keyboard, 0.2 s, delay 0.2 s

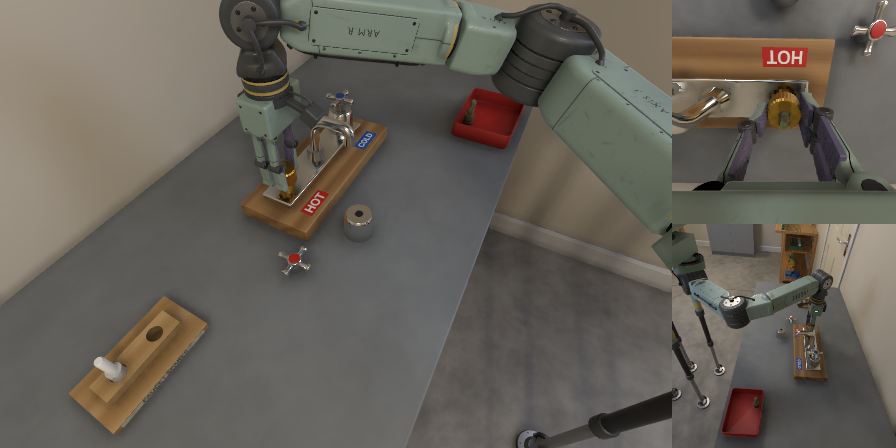R -104 400 457, 0 100 0, -48 0 -88, 39. Base. Camera 1243, -3 77 64, 100 3 0

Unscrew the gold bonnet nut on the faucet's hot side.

> e12 z15
